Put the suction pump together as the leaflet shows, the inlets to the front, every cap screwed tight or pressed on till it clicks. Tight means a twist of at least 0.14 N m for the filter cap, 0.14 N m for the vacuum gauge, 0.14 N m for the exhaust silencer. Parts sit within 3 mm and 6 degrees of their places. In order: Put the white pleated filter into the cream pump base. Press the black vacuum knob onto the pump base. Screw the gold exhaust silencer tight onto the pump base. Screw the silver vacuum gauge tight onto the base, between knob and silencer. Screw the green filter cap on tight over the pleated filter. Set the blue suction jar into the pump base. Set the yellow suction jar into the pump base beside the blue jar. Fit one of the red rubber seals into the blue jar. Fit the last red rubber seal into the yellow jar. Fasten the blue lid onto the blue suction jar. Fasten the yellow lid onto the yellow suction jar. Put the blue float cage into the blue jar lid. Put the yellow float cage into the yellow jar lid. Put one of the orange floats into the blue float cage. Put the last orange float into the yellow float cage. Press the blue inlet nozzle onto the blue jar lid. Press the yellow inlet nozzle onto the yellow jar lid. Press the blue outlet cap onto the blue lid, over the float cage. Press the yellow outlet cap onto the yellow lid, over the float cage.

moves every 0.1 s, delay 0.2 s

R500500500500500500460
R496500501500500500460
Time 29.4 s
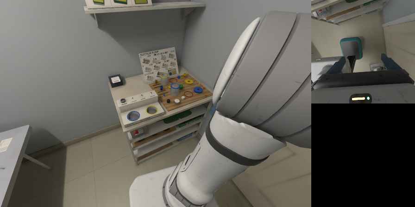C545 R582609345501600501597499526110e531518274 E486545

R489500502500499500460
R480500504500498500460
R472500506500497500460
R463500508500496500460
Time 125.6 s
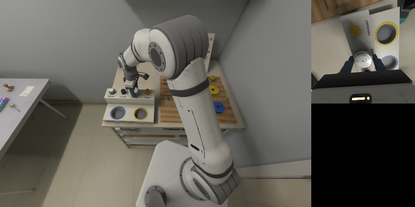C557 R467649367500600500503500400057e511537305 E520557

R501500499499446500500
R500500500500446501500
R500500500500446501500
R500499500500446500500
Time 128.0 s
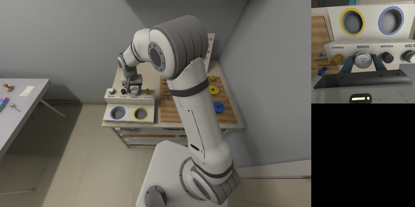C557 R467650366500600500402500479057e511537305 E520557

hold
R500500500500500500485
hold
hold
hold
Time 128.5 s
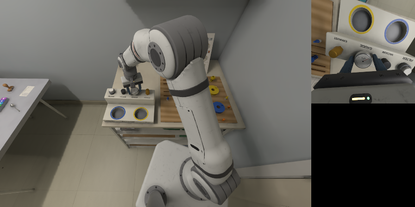C557 R467650367500600500406500466057e511537305 E520557

hold
hold
R500499499500502500493
R500499499500519500500
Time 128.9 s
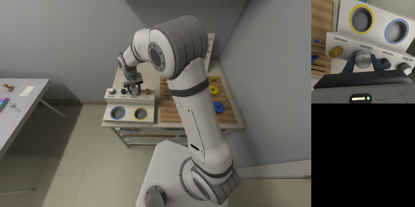C557 R467650367500600500406500467049e511537305 E520557

R500499499500540500500
R500499499500551500500
R500499499500554500500
R500499499500554499500
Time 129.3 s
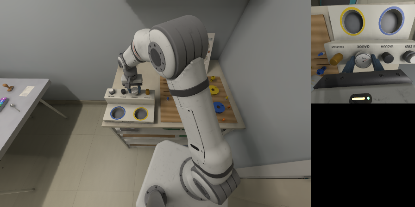C557 R467650366500600500401500516049e511537305 E520557

R500499499500554499500
R500499499500554499500
R500499499500554499500
R500499499500554499500
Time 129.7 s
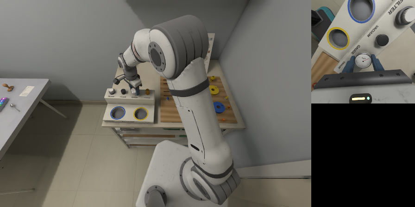C557 R467650366500600500444500583049e511537305 E520557

R500499499500554500500
R500499499500554500500
R500499499500554500500
R500499499500554500500
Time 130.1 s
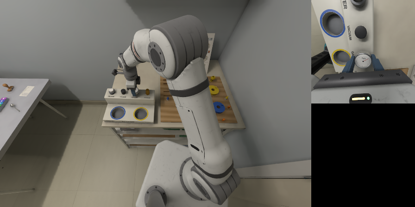C557 R467650366500600500523500597049e511537305 E520557

R500499499500554500500
R500499499500555500500
R500499499500555499500
R500499499500554499500
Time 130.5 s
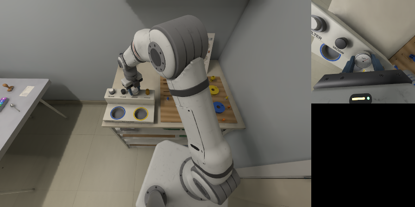C557 R467650367500600500587500550049e511537305 E520557

R500499499500554499500
R500500499500554499500
R500500499500554499500
R500500499500554499500
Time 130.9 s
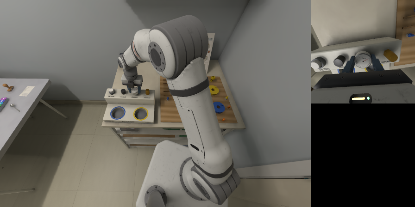C557 R467650367499600500596501471049e511537305 E520557

R500500499500554499500
R500500499500554499500
R500500499499554499500
R500500499499554500500
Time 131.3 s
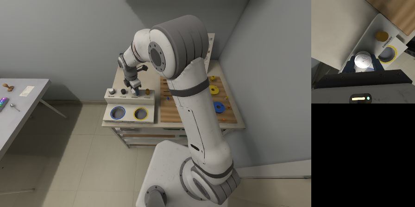C557 R467650367500600501544501410049e511537305 E520557

R500500499499554500500
R500500499500554499500
R500500499500551499500
R500500499500534500500
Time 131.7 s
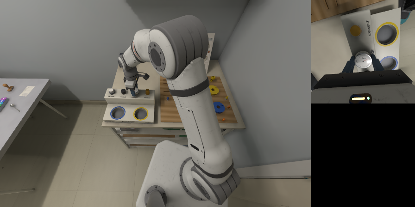C557 R468650367500600501474501403049e511537305 E520557

R500499499500514500500
hold
hold
R500499499500499500514
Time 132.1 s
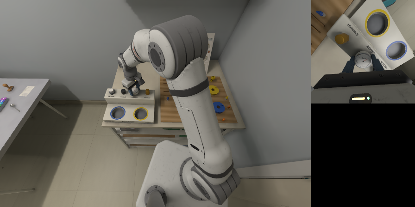C557 R468650366500600500437500422049e511537305 E520557

R500499499500499500509
hold
hold
hold
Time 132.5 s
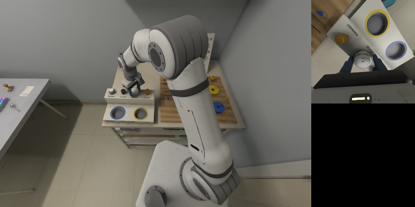C557 R467650366500600500438500422063e511537305 E520557

hold
R500500500500499500500
R500500500500482500500
R500500500500460500500
R500500500499449501500
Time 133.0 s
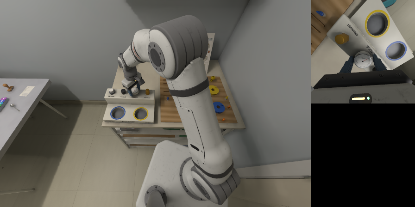C557 R468650366500600500438500421058e511537305 E520557

R500500500499446501500
R500500500500446500500
R500500500500446500500
R500500500500446500500
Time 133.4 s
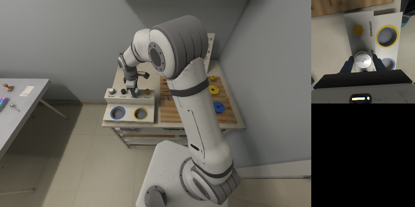C557 R467650366500600500503500400058e511538305 E520557

R500500500500446501500
R500499500499446501500
R500499500499446500500
R500500500500446500500
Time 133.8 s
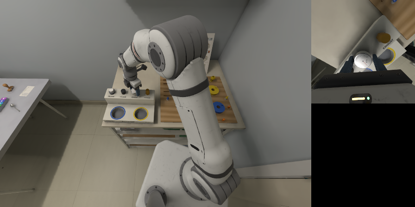C557 R467650366500600500581501442058e511537305 E520557

R500500500500447500500
R500500500500447500500
R500500500500446500500
R500500500500446500500
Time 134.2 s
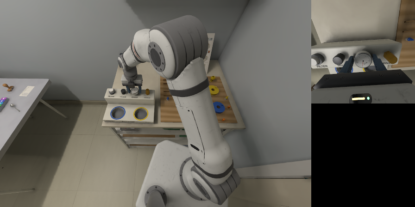C557 R467650367500600500600500509058e511538305 E520557

R500499500499446501500
R500500500499446501500
R500500500500446500500
R500500500500446500500
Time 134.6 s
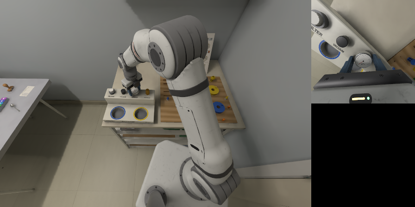C557 R467650367500600500561500579058e511538305 E520557

R500499499500446500500
R500500500500446501500
R500500500500446501500
R500500500500446500500
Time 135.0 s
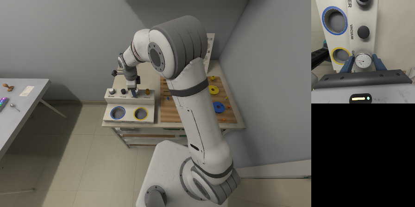C557 R467650366500600500474500597058e511538305 E520557

R500500500500446500500
R500500500500446500500
R500500500500447501500
R500499500500447501500
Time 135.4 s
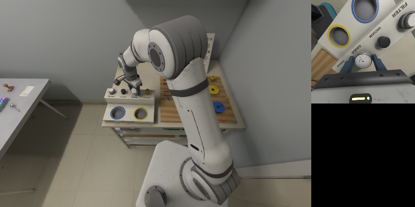C557 R467650367500600500412500547058e511538305 E520557

R501499500500447500500
R501500500500464500500
R500500500500486500500
hold
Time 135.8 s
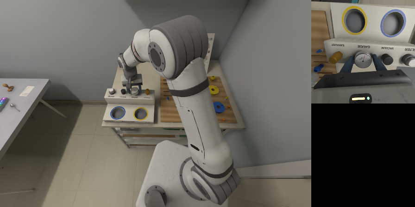C557 R467650367500600500402500479058e511537305 E520557

R500500499500500500485
hold
hold
hold
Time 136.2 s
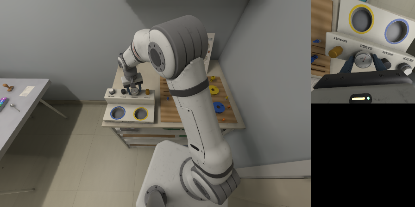C557 R468650366500600500406500466058e511537305 E520557

hold
hold
R500500500500502500493
R500500500500519500500
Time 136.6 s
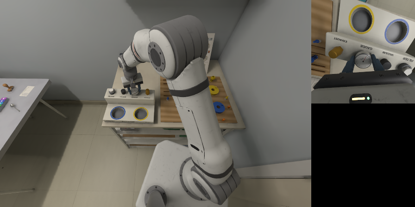C557 R468650366500600500406500466049e511537305 E520557

R500500500500540500500
R500500500500551500500
R500500500500554500500
R500500500500554499500
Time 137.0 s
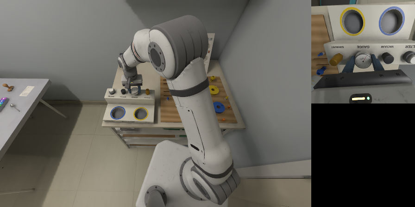C557 R467650366500600500401500516049e511537305 E520557

R500500500500554499500
R500500500500554499500
R501500500500554499500
R501500500500554499500
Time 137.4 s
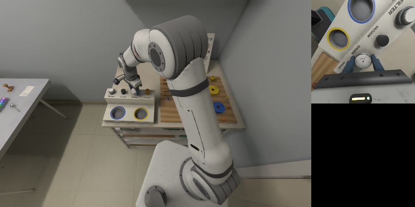C557 R467650366500600500436500577049e511538305 E520557

R501500500500554500500
R501500499500554500500
R501500499500554499500
R501500499500554499500
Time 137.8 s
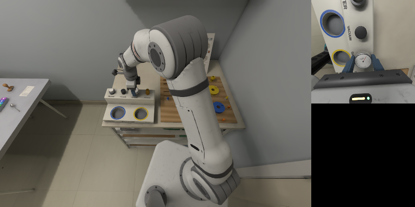C557 R467650367499600500523500597049e511537305 E520557

R501500499500554499500
R501500499500554499500
R501500498500555499500
R500500498500555499500
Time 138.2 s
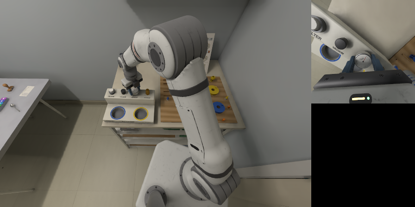C557 R467650367500600500581500559049e511538305 E520557

R500500498500554499500
R500500498500554499500
R500500498500554499500
R500500498500553499500
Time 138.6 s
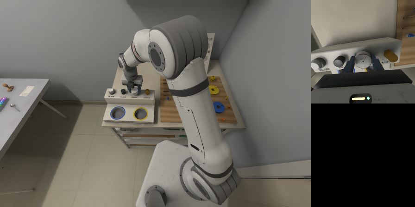C557 R467650367499600501596501470049e511538305 E520557

R499500498499551499500
R499500498499541500500
R499500498499530500500
R499500499499525500500
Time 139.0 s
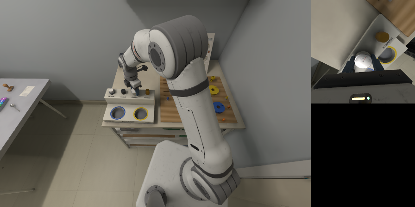C557 R468650367500600501551501414049e511537305 E520557

R499499499499523500500
R499499499499523500500
R499499499499523500500
R499499499499523500500
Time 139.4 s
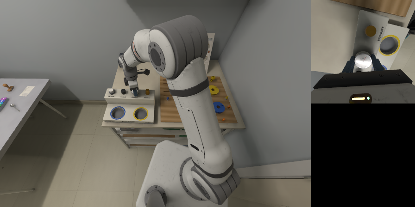C557 R468650367500600501522501402049e511537305 E520557

R499499499500523500500
R499499499500518500500
R500500500500496500500
hold
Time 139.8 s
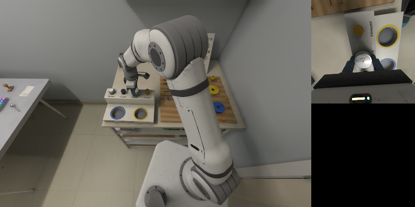C557 R467650367500600500487500401049e511538305 E520557

hold
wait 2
R501500500500502500500
R501500500500505500500
R501500500500505500500
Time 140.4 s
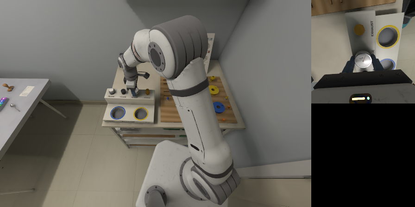C557 R467650367500600500495500400049e511538305 E520557

hold
hold
R501500500500501500517
hold
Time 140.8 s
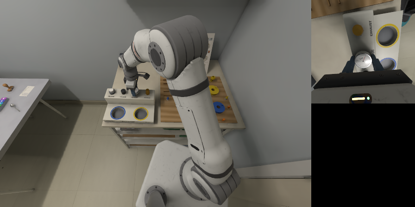C557 R468650367499600500490500400049e511538305 E520557

hold
hold
hold
hold
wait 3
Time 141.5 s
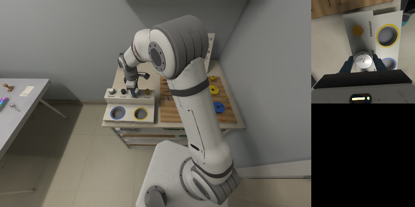C557 R468650367499600500490500401064e511538305 E520557

hold
R500493500
R501486500
R505478500500497500503
R512475502500494500500
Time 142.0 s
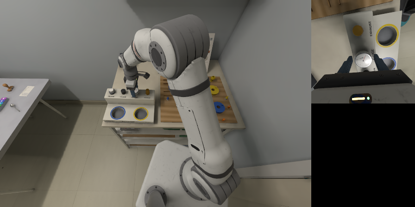C557 R468648367499600500489500401066e512537305 E520557

R527480504500491500500
R542488506500488500495
R550493507500486500500
R551494507500486499500
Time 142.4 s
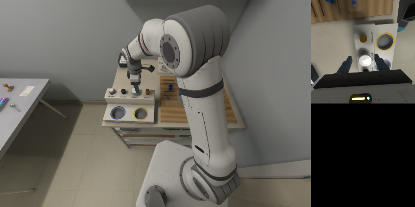C557 R477640368499600501500501400069e517533301 E520557

R550495507500486499500
R551496508500486500500
R552498508499486500500
R551498507500485499500
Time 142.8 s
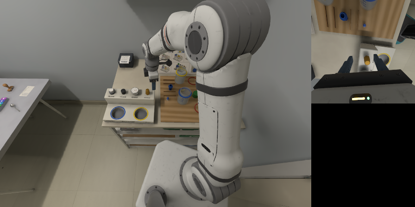C557 R502637372499600501524501403064e530528300 E520557

R551499507500485499500
R551499507500486500500
R551499508500486500500
R551499508500486499500
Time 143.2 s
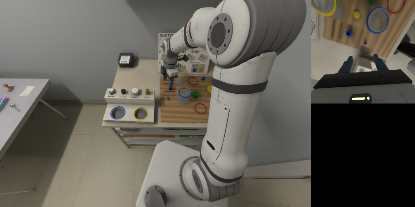C557 R521637375500600500543500410064e537527300 E520557

R551500507500486499500
R551502507500485500500
R551506507500485500500
R550511507500486499500
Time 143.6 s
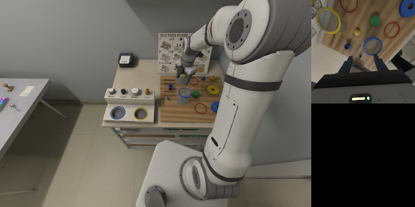C557 R544637379500600500561501421064e546527301 E520557

R546519507500486499500
R541526506500486500500
R533534505500486500500
R524539504500487499500
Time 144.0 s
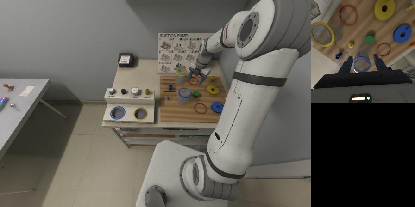C557 R565643382500600500577500436064e555530306 E520557

R514538502500489499500
R507532501501491499500
R503523500501493500500
R501514499500496500500
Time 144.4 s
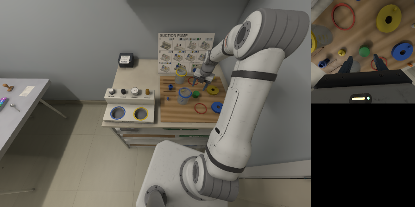C557 R574661383500600500588500453064e561539317 E520557

R500507500500498500500
hold
hold
hold
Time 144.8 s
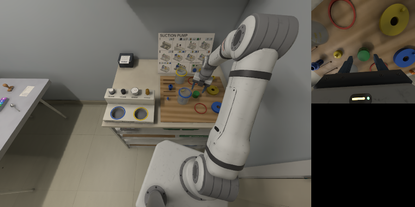C557 R575665383500600500590500457064e562541319 E520557

hold
R500504498
R500510497
R500515497
R499517497500501500500
R499516497
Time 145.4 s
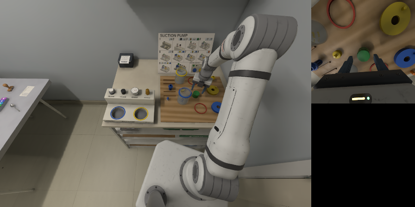C557 R575667383500600500590500457064e562542320 E520557

R500513499
R500511500
R500508500
R500504500
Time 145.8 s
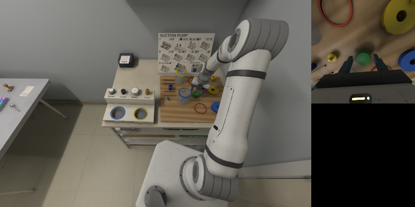C557 R575674382500600500590500456064e563545323 E520557

hold
hold
R500500500500500500460
R500500500500500500460
R500500499500500500460
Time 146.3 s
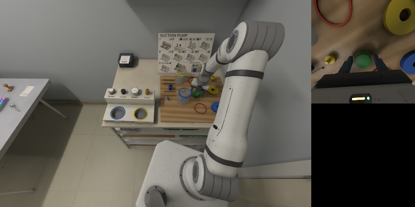C557 R575676382500600500590500456064e563546324 E520557

R500499499500500500460
R500499500500500500460
R500500500500500500490
R500500500500500500490
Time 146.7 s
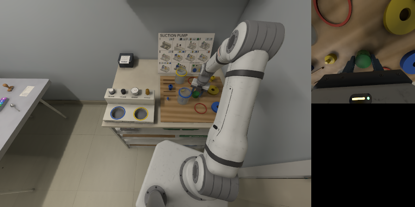C557 R575676382500600500590500456047e563546324 E520557

R500500500500500500490
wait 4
R500493500
R500485500
R500475499500498500500
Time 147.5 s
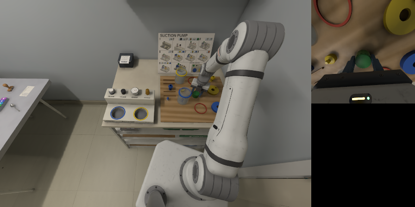C557 R575676382500600500590500456047e563545324 E520557

R500468500500497500500
R500459500500496500500
R499452500500495500500
R497449500500494500500
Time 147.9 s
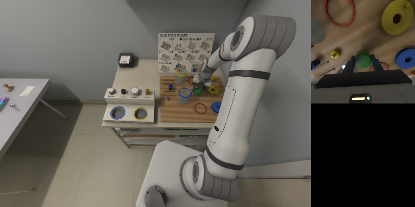C557 R575666382500600500591500458047e562541319 E520557

R493449500499494500500
R482455499499494500500
R469462498500494500500
R459472496500494500500
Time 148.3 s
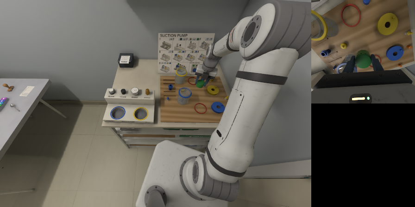C557 R573645382500600500594500466047e559532308 E520557

R453481495500494500500
R450489496500494501500
R448494496499494501500
R447497496499494500500
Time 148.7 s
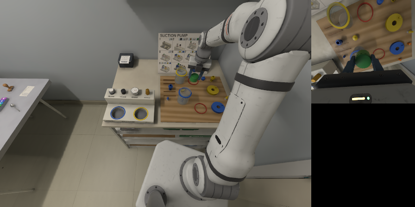C557 R554631380501600500597499476047e549526299 E520557

R447499496500494500500
R448500495500494501500
R448500495500494501500
R448500496500495501500
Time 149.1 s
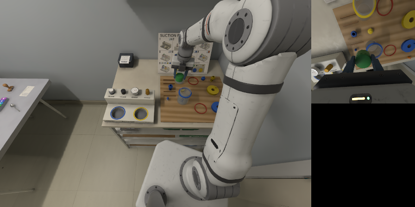C557 R533630378501600500599499484047e543525298 E520557

R448500496500495500500
R448500495500494500500
R448500495500494501500
R448500496500494501500
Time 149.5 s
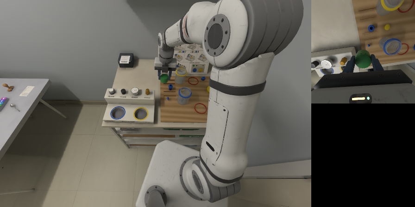C557 R508630376501600500600499493047e532527299 E520557

R448500496500494501500
R447500496500494501500
R447500495500494500500
R448500495500494500500
